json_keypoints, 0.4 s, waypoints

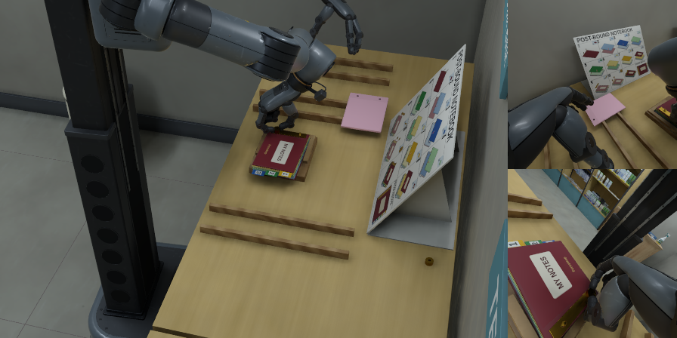R 322 57 44, 1 0 -100, -97 -24 -1, 4, tips 17 31 107, 25 58 108, 6 44 72, -13 40 64. L 435 298 158, -17 -45 -88, -96 27 5, 96, tips 17 12 122, 29 -105 124, 6 -107 125, -18 -107 121. Base. Camera 552 -1443 1288, -14 73 -67, 98 17 -2
{"right": {"points": [320.7, 57.4, 164.1, 333.5, 59.9, 44.2, 310.7, 54.2, 44.0], "thumb": [17.1, 31.0, 106.9], "index": [25.0, 58.2, 108.5], "middle": [5.6, 44.0, 72.2], "ring": [-13.1, 40.0, 64.1]}, "left": {"points": [456.1, 352.1, 263.6, 379.6, 313.9, 161.4, 491.2, 282.8, 155.3], "thumb": [17.2, 12.0, 121.7], "index": [29.0, -105.2, 123.8], "middle": [5.6, -106.5, 124.8], "ring": [-18.0, -106.6, 120.8]}, "base": [0.0, 0.0, 0.000]}

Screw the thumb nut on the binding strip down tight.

{"right": {"points": [323.3, 58.4, 163.2, 334.3, 56.2, 43.3, 314.5, 58.6, 43.1], "thumb": [20.1, 52.0, 96.9], "index": [23.0, 39.1, 96.5], "middle": [5.6, 44.1, 67.5], "ring": [-13.2, 40.0, 59.5]}, "left": {"points": [456.5, 351.7, 263.6, 379.9, 314.0, 161.3, 491.5, 283.0, 154.9], "thumb": [17.0, 12.7, 122.0], "index": [28.5, -104.9, 123.9], "middle": [5.6, -107.3, 124.3], "ring": [-17.9, -106.7, 121.4]}}
